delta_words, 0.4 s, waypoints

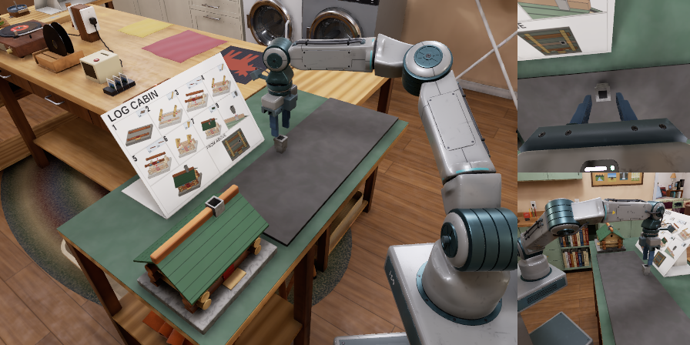R 28 627 950, 0 100 1, 61 0 79, 44. Camera 721, -4 64 77, 100 6 0

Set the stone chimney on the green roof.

R left 1 down 46 near 2 tipaway 0
